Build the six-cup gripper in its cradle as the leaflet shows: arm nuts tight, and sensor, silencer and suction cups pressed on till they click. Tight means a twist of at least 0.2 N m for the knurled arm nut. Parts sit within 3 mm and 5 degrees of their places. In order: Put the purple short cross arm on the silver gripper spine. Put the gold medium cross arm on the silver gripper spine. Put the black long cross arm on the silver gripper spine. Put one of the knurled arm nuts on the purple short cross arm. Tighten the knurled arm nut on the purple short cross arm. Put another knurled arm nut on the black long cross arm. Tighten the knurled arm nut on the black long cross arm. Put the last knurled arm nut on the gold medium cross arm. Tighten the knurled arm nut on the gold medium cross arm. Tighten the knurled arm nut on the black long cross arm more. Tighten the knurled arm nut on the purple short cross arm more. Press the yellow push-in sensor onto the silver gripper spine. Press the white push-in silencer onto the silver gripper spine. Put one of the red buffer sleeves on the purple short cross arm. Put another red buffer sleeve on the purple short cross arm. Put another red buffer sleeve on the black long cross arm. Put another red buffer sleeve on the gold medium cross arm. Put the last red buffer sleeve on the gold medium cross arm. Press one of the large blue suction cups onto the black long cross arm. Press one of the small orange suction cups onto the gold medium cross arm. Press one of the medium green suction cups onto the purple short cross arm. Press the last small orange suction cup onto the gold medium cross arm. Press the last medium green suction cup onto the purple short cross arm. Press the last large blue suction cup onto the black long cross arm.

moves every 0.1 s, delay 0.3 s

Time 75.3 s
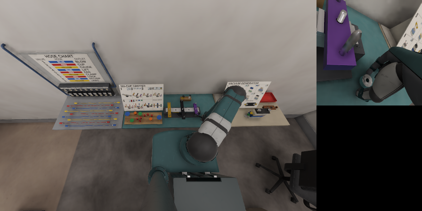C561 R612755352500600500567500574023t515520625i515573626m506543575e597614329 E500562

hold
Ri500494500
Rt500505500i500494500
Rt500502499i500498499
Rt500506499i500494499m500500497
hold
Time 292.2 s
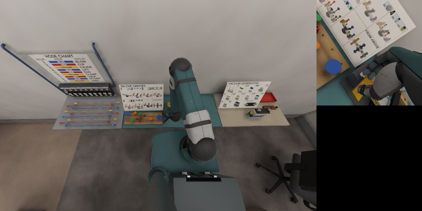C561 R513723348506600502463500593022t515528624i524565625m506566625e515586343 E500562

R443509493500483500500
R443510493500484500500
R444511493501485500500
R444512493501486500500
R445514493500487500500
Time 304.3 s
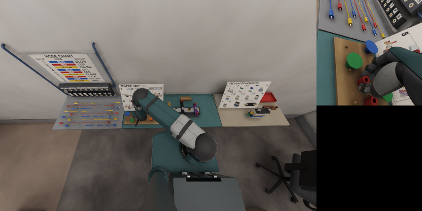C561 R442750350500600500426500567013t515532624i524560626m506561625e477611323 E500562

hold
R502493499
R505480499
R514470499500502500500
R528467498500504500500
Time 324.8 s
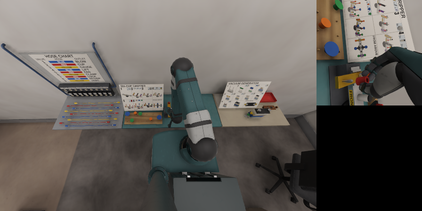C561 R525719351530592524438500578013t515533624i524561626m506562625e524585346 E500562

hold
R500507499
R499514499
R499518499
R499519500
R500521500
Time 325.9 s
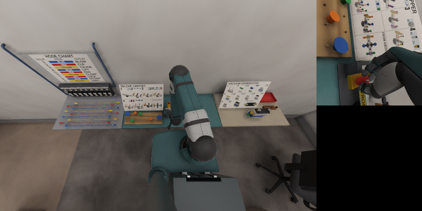C561 R525732351530592524438500578013t515533624i524561626m506562625e523599349 E500562

hold
Rt500501500
Rt500501500i500499500
Rt500499500i500501500m500501500
Rt500497500i500504500m500504500
Rt500495500i500506500m500506500
Rt500484500i500517500m500516500
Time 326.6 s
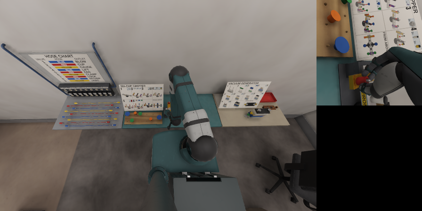C561 R525732351530592524438500578014t515532624i524561626m506562625e523599349 E500562

Rt500479500i500520500m500519500
hold
hold
hold
hold
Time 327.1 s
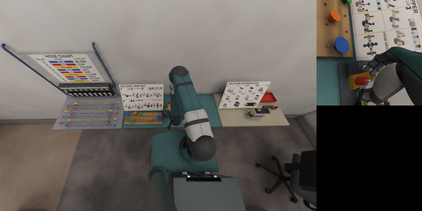C561 R525732351530592524438500578054t515512624i524582626m506582625e523599349 E500562

hold
R500498500
R500489500
R498481500500500501500
R491483500498503505500
R482492502495507509500
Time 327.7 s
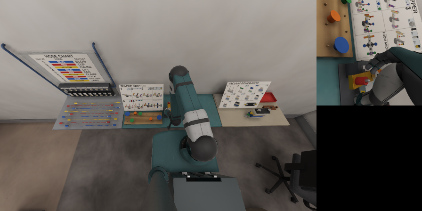C561 R525730351530592524438500578060t515509624i524584626m506584625e523597348 E500562

R474506503493509512500
R468518503493509513500
R466524503492510513500
R466524503492510513500
R471520502493509511500
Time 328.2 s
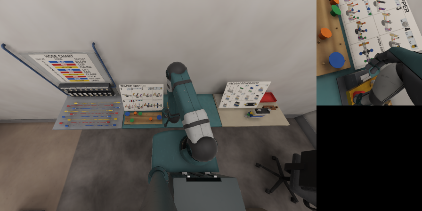C561 R514729351516598513448498585060t515509624i524584626m506584625e516593346 E500562

R478515501495507508500
R487508500497504504500
hold
hold
hold
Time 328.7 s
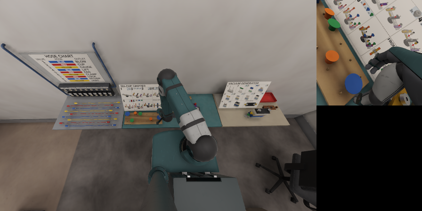C561 R500739352500600500461500592060t515509624i524584626m506584625e508600344 E500562

hold
R500500500500500500500
hold
R499500499
hold
R500500500
hold
R500502500
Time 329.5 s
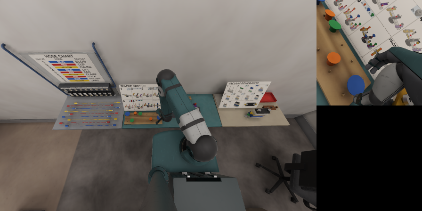C561 R500739352500600500461500592060t515509624i524584626m506584625e507600344 E500562

R500513500
R500525500
R500528500
R500525500
R500515500
hold
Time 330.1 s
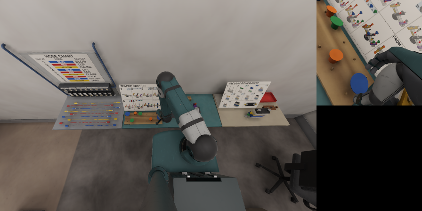C561 R500746352500600500461500592060t515509624i524584626m506584625e507609345 E500562

hold
hold
Rt501513500i500489500m500488500
hold
Rt500512500i500488500m500488500
Rt500509500m500495500
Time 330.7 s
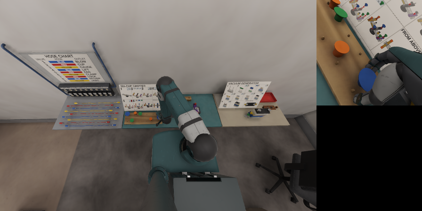C561 R500752352500600500461500592059t515509624i524584626m506584625e507613345 E500562

Rt500502500i500494500m500496500
Rt500499500i499498499m500501500
Rm500501500
Rt501503500i500497500m500499500
R501492500t500503500i500497500
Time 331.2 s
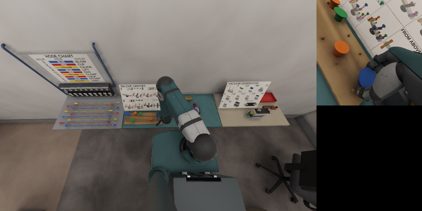C561 R500752352500600500461500592033t515522625i524571626m506570625e507613345 E500562

R502477501
R505463504500502500500m500499500
R511453507500504500500
R520454513500507500500
R531463521500511500500
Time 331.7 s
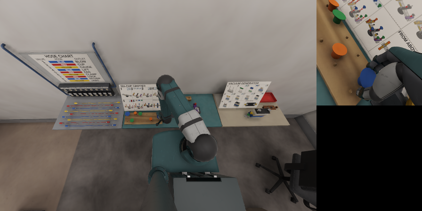C561 R500745352500600500461500592032t515522625i524569625m506569625e508604345 E500562

R540474527500513500500
R545481530500514500500
R547485531500514500500
R547488531500514500500
R548491531500513499500t501503499i500497500m500499500
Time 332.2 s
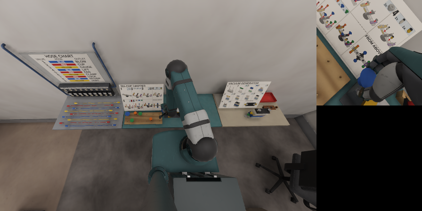C561 R515725362500600500479500598032t515522625i524569625m506568625e525584346 E500562

R549492531500512499500
R549493532500512499500
R549495532500511500500
R545499529500510500500
R539503524500508500500
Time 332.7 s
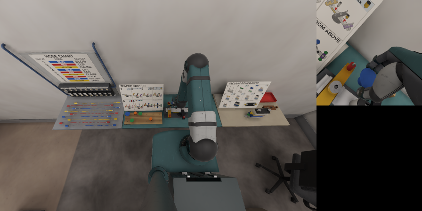C561 R539720379500600500503500600030t515522624i524568626m506568625e544579345 E500562

R527504516500505499500
R513501507
R504500501
hold
hold
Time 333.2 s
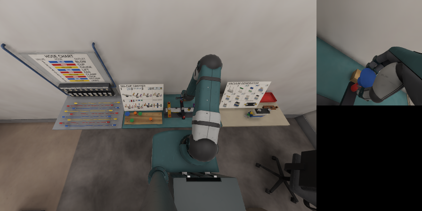C561 R558720392500600499518501598030t515522624i524568626m506567625e554581345 E500562

hold
R500501499500498498500
R499502499499495497500
R499503499499494496500
R499503500499494496500
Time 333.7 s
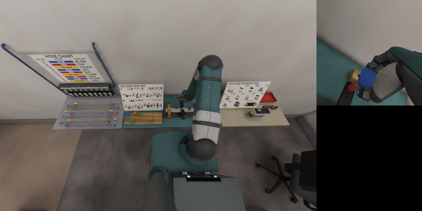C561 R559720392500600500517500599031t515522624i524568626m506568625e554581345 E500562

R499503500499494496500
R499503499499494496500
R499505499499495497500
R500507500499496497500
R500510500
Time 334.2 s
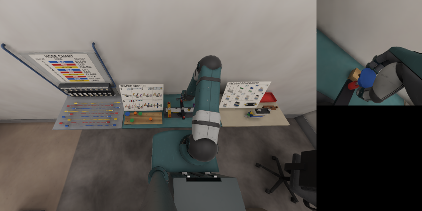C561 R559722391508600498506501600031t515522624i524568626m506568625e553583345 E500562

R500512500
R500508500500500500500
hold
hold
Rt501502500i499498499
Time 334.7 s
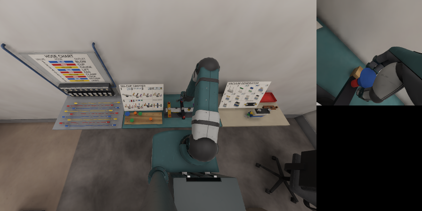C561 R559727391511599497501502600031t515522624i524568626m506568625e554587347 E500562

Rt500501500i500499500
Rt500499500i500501500m500501500
Rt500497500i500503500m500504500
Rt500495500i500505500m500506500
Rt500488500i500515499m500513500
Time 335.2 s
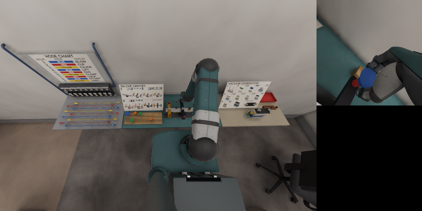C561 R559727391511599498501502600032t515521624i524569626m506568625e554587347 E500562

Rt500492500i500512500m500511500
Ri500507500
Rm500503500
hold
R500498500
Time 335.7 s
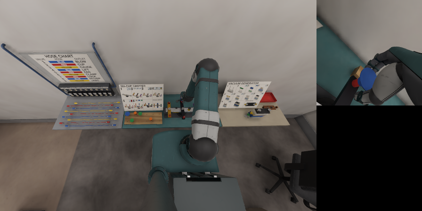C561 R559727391511599498501502600055t515511624i524583625m506581625e554587347 E500562

R499487500
R498477499500501501500
R499479495501506504500
R500488491502510507500
R501495491502511507500
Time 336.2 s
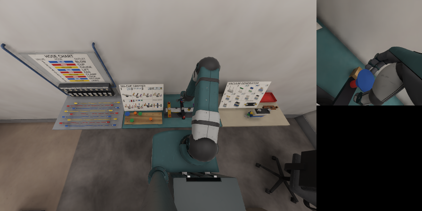C561 R558722391510599498502502600057t515511624i524583626m506582625e553582345 E500562

R501499491502509506500
R499503487501505503500
R498506484
R499508489
R500509496
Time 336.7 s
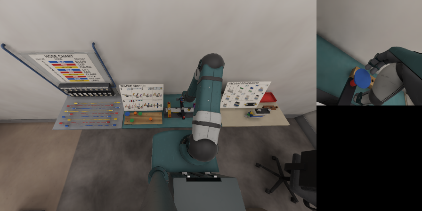C561 R558719386500600500518500598057t515511624i524583626m506582625e554579344 E500562

R500509500
R500508500
R500511500
R500513499
Ri499501500
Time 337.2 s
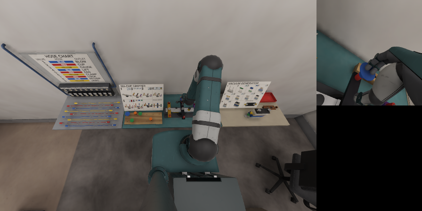C561 R557722384500600502518498598056t515511624i524582625m506581625e554582346 E500562

R501512498m501503502
Ri499502500
hold
R500509498t500506500i500495501m501497502
R498499498i500495501
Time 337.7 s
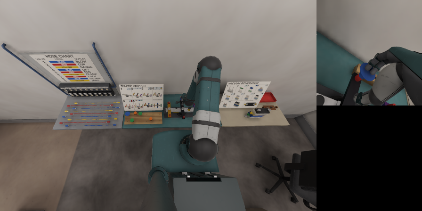C561 R557722384501600504518496598055t515511624i524581625m506581624e555583347 E500562

R493488496496498501500m500496501
R477485490497495500500t500499500i500499500m500498500
R462489482498491500500t500502500i500499500m500499499
R454500479499489500500t500503500i500498500m500498500
R452509480500488500500t500502500
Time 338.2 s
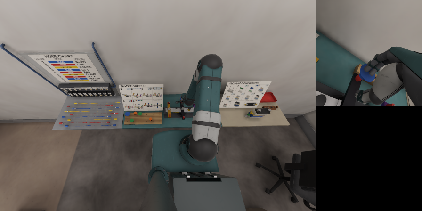C561 R553718381500600501514499599046t515516624i524577626m506577626e551578344 E500562

R451514479500487500500t500501500i500498500m500498500
R450514479500487501500t500502500
R449515478499487501500t500501500i500500499
R450516478499486500500i500501500
R450516479500485500500i500501500
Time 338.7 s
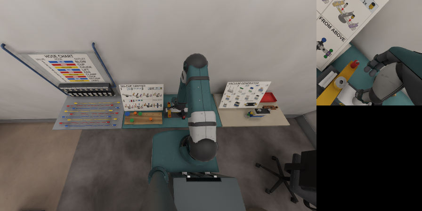C561 R528722370500600500491500600042t515518624i524575626m506575625e534582346 E500562

R451516478500486501500
R451516477500486501500
R450516478500485501500
R450516479500485500500
R452516479500486500500
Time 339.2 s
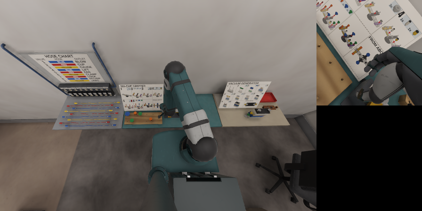C561 R503731358500600500465500594041t515519624i524575625m507575625e512591344 E500562

R458514480500488501500
R466511484500490501500
R481507491
R493502496
hold
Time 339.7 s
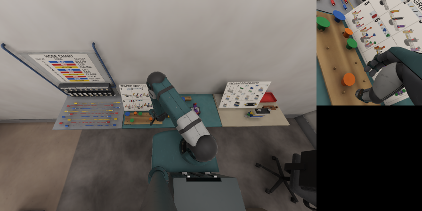C561 R480739349500600500444500583041t515519624i524575625m507575625e493599336 E500562

hold
R499513500
R499526500
R500529500
R501525500
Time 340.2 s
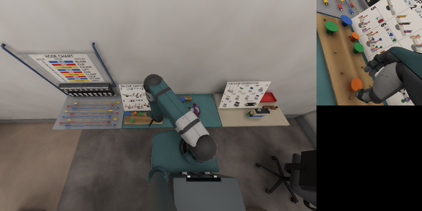C561 R478742348500600500443500582041t515519624i524575625m507575625e491601336 E500562

R501515500
hold
hold
hold
Rt500512500i500488500m500488500
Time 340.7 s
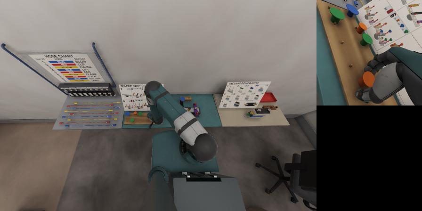C561 R478752348500600500443500582041t515519624i524575625m507575625e491612336 E500562

hold
Rt500511500i500487500m500488500
Rt500504500i500494500m500495500
Rt500503500i500496500m500496500
Rt500500499i499499499m500499499
Rt500501499m500500499
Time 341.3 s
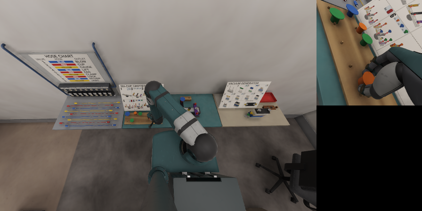C561 R478752348500600500443500582017t515530625i524562626m507563626e491612336 E500562

hold
R501493501
R504480503500501500500
R512471510500504500500m500499500
R524469519500508500500
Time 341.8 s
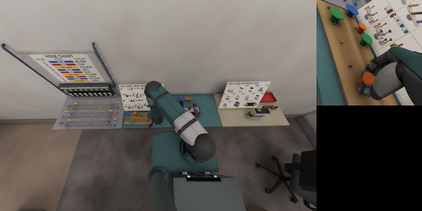C561 R478751348500600500443500582018t515529624i523562625m507563625e491611336 E500562

R532471526500511500500
R536474530500513500500
R538476531500513500500
R539477531500512499500
R540477531500512499500
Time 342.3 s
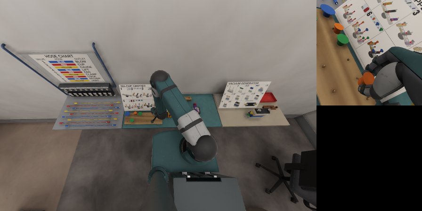C561 R491735358499600500457500590017t515529624i523562625m507562625e503595341 E500562

R540478531500512500500
R541480532500512500500
R541482533500511499500
R538487530500510499500
R533495526500509500500
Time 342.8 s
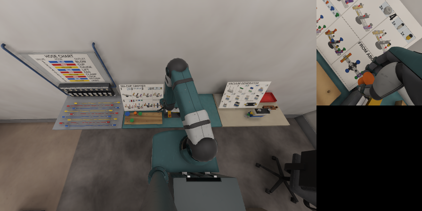C561 R511723375500600500478500598017t515529624i523562625m507562625e522583345 E500562

R523499518500506500500
R512500508
hold
hold
hold
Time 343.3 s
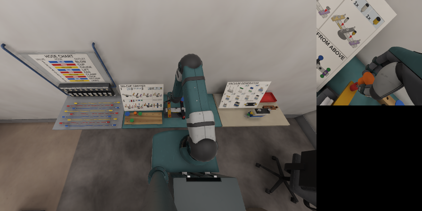C561 R525720386500600499491501600017t515529624i523562625m507562625e532580345 E500562

hold
R500506500
R499512500
R499515500
R500513499
R500508499t499501500
